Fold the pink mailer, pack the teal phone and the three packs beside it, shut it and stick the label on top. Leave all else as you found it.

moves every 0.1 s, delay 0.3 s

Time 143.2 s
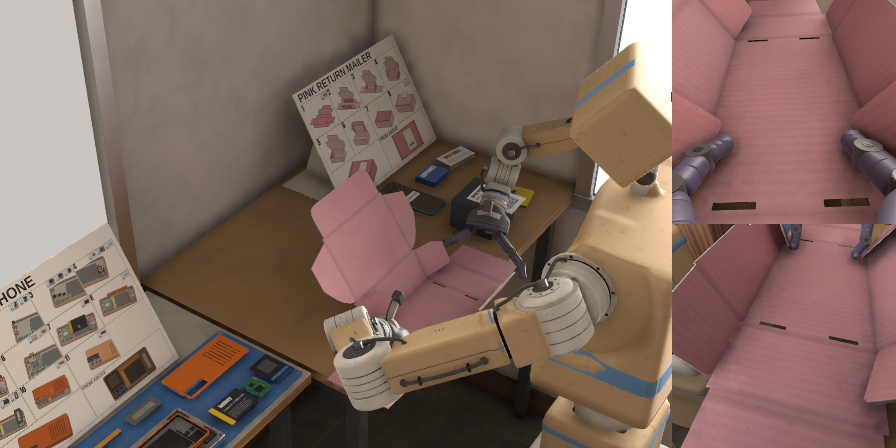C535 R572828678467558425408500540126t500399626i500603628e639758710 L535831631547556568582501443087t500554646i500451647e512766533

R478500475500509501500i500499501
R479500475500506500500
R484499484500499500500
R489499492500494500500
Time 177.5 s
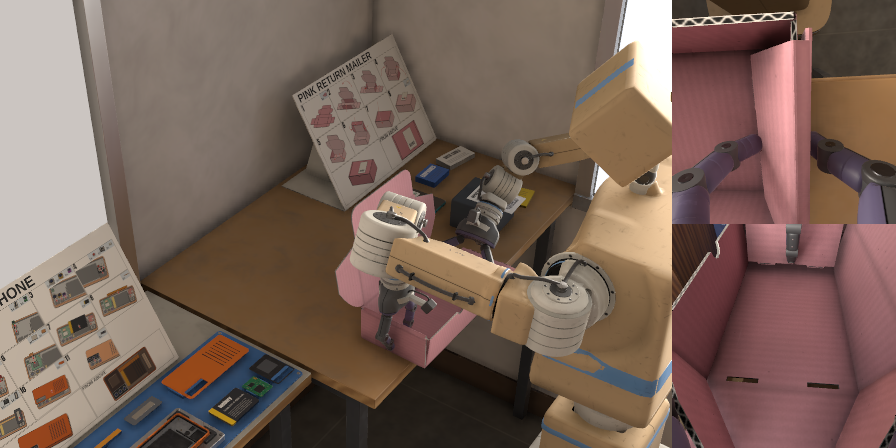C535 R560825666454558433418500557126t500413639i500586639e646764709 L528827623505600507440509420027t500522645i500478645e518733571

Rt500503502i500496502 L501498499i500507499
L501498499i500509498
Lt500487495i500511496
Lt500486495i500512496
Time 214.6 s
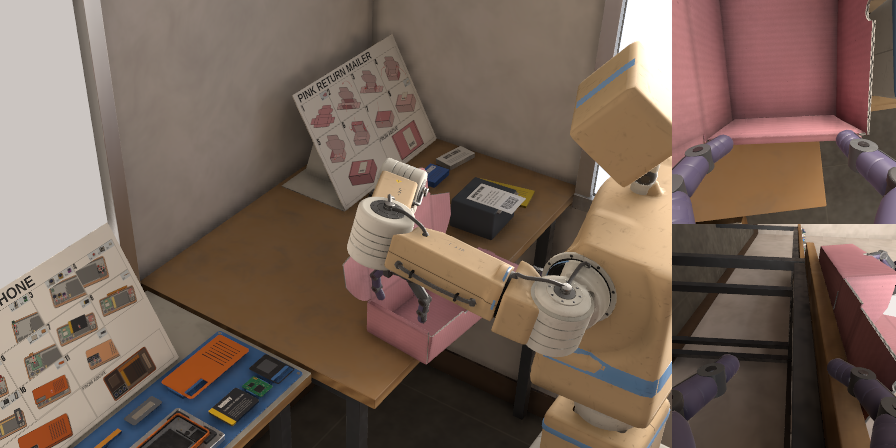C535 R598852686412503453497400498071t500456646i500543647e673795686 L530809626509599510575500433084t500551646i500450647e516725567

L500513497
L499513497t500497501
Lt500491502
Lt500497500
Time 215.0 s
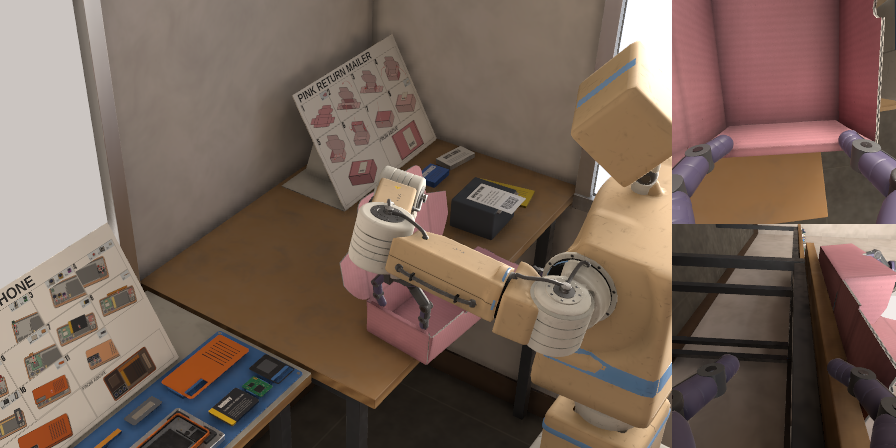C535 R599852686412503453497400498071t500456646i500543647e672795686 L530813626510599510574499433086t500553645i500451647e516728568

hold
Lt500501500
Lt500501500
R500498498 L502499500
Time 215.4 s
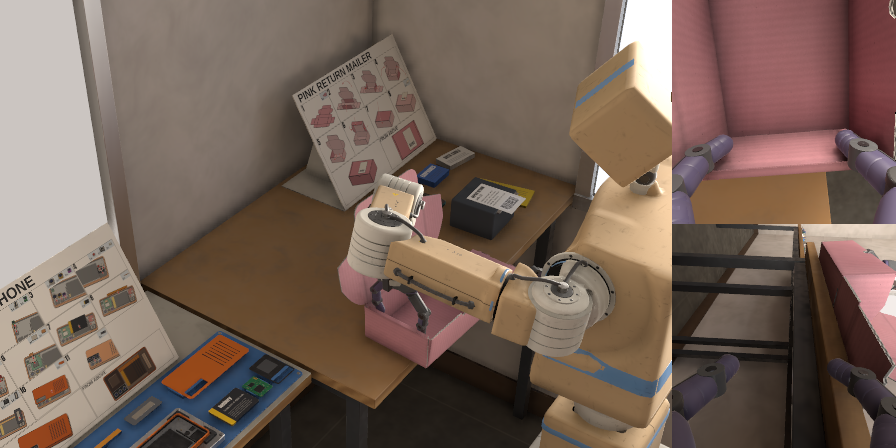C535 R598852686412503453497400498071t500456646i500543647e673795686 L530816626510599510575499433083t500550647i500450647e516730568

R500498492 L509503506503499497500
R500498488 L517509514508498493500
R500498491 L523516520513497489500
L526521524515498487500
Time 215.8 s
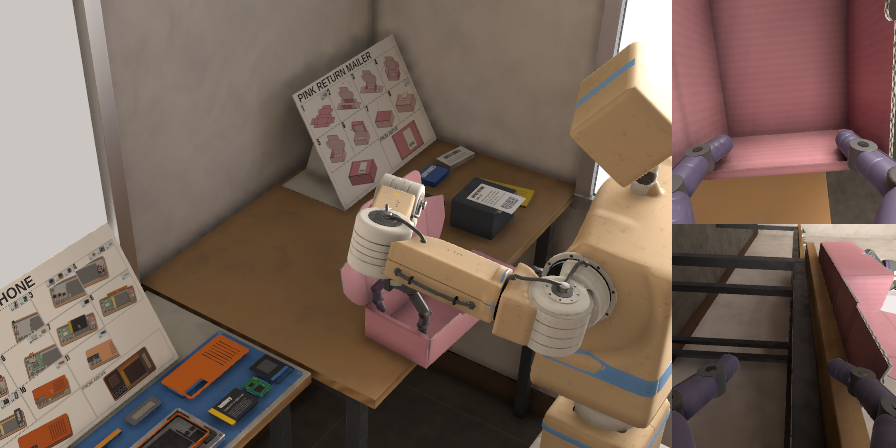C535 R598852686412503453497400498071t500456646i500543647e673794686 L530816626509599510575500433083t500550646i500450647e516730568

L521522521514499488500e497531490
Re497502499 L514521514511499492500e499525493
L508517507507500496500
R500496499 L503513503503500498500
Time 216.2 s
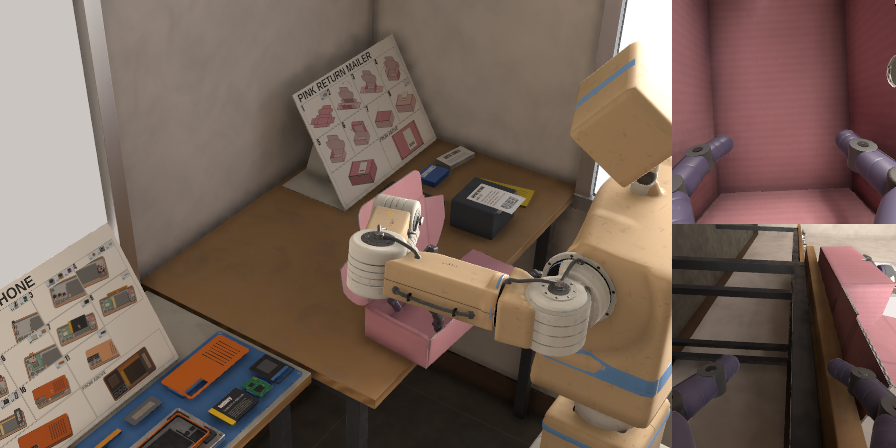C535 R598852682412503453497400498071t500456646i500543647e674794686 L540823635523594526577499436083t500550646i500450647e515741566

R501485500500499499500 L501508500
R501473502
R500465501501499499500
R498461497501498499500i500501500
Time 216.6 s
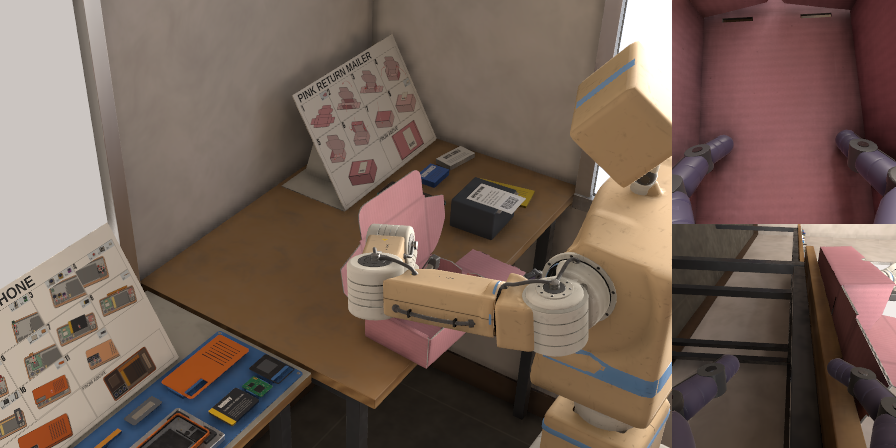C535 R598852682412503453497400498071t500456646i500543647e674794686 L544830640530588536577500436083t500551646i500451646e515748564

R495459493501497498500 Li500498501
R492461489501496498500
R489463485501495499500
R485465483501493499500i500502500 Li500497501
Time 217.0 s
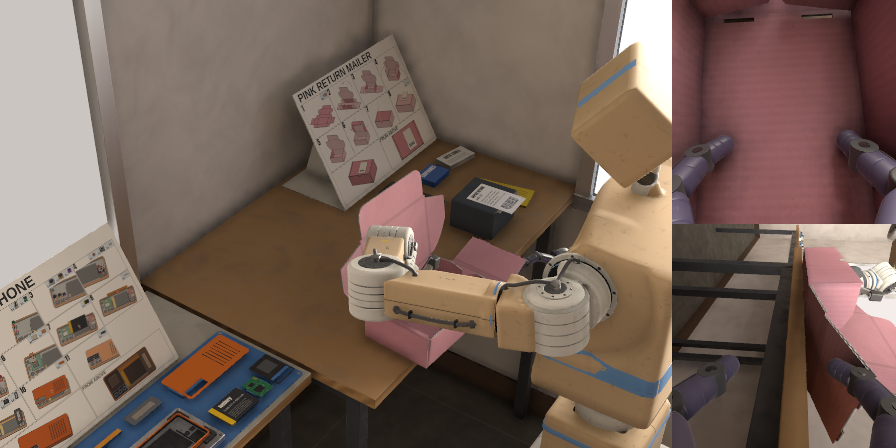C535 R598838683413506451495400497071t500456646i500543647e682780699 L544830640530588537577501436083t500551646i500451646e515749564

R479470484501491499500
R472475487501489499500i500503500
R466480490500488500500
R463485492499487501500i500503500
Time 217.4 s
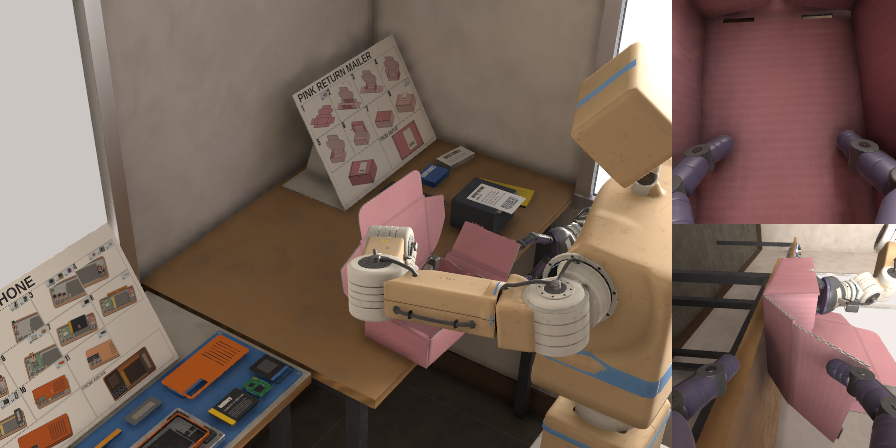C535 R593823677417509445493400495070t500456646i500542647e684766706 L544830640530588537577501436083t500551646i500451646e515749564

R463490491499488501500 Lt500499501i500496502
R464492489500490500500
R471493488504493497500
R481493490507496494500e478486507
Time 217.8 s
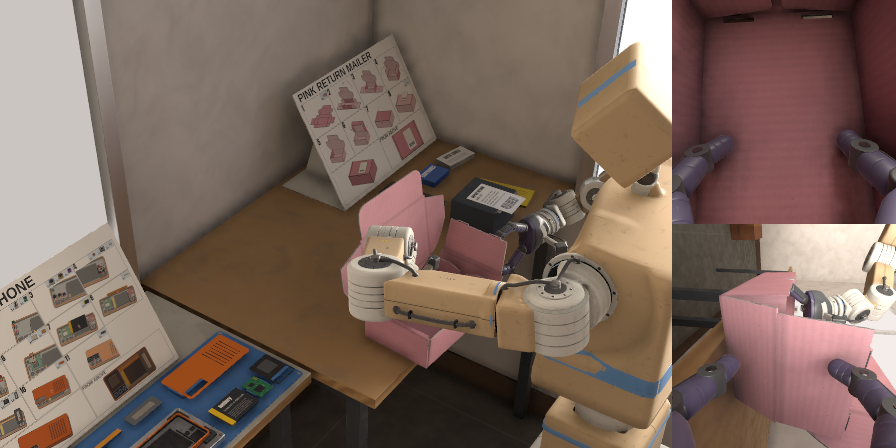C535 R580815672427509432494400494072t500456646i500544647e673765710 L544830640530588537577501436083t500551646i500451646e515749563

R491495493505498496500 Li500495501
hold
Ri500499500
Lt500498500i500494500
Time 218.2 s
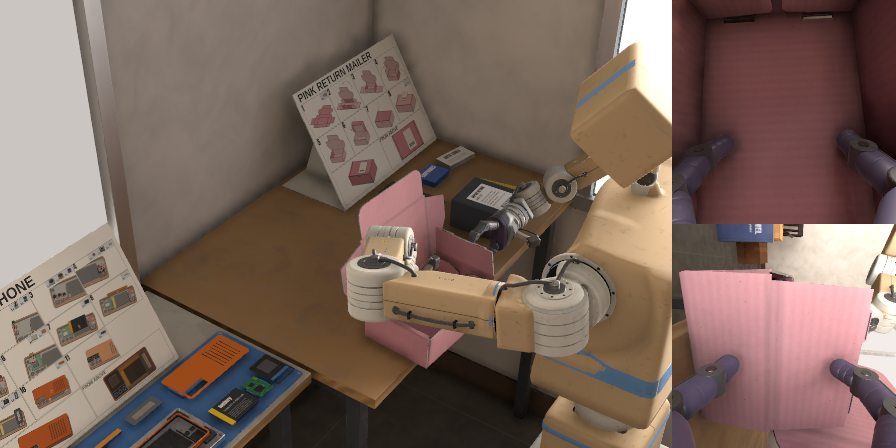C535 R567812668436514424491401489073t500456646i500545647e660764712 L544830640530588537577501436083t500551646i500451647e514749563

R499498499502500498500t500505500i500495500
R494499495514500488500
R490501491526500478500t500505500i500495500 Lt500499500i500494500
R493502491527499478500t500505500i500495500
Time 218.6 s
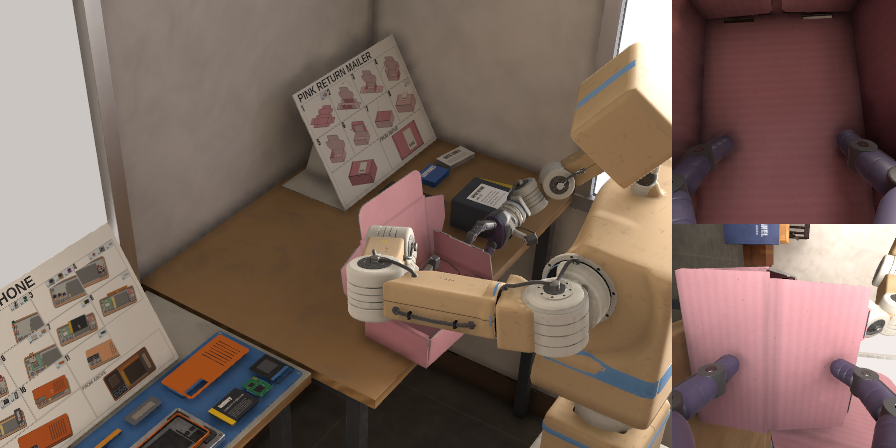C535 R567812667437516424490401488074t500456646i500546647e659763712 L544830640530588537577501436083t500551646i500451647e514749563

R496503493522499482500t500505500i500495500
R497504495517500486500t500505500
R498505496515500488500t500504500i500495500
R498506495516500487500t500504500i500495500e465479494
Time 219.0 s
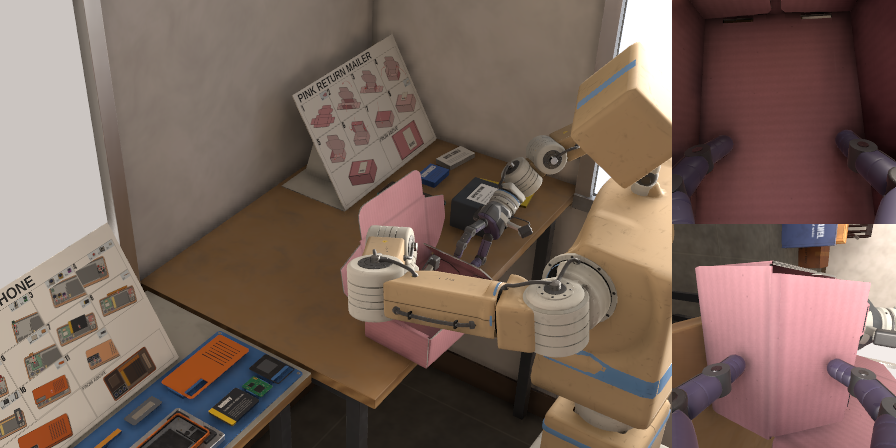C535 R564813665445551434468414461065t500461646i500543646e654750715 L544830640530588537577501436083t500550646i500450646e514749563

R497507495517500485500t500504500 Li500494501
R497508496516500486500t500504500i500500501
R498508497515500487500t500504500i500501500
R499509498514500488500t500504500 Li500493500
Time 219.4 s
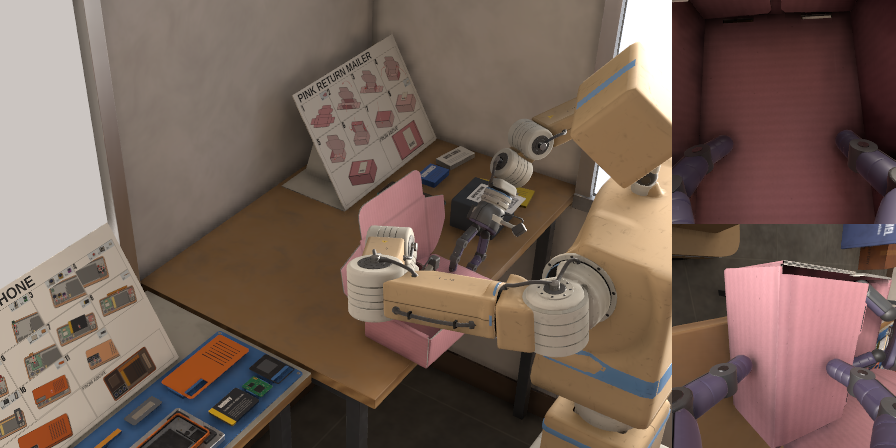C535 R563816664458575449452434442059t500467646i500542646e642742714 L544830640530588537577501436083t500550646i500450646e515749563

R500510498514500489500t500504500i500501500
R500509498513500490500t500504500
R500509498512500490500t500504500
R501508499510500491500t500504500
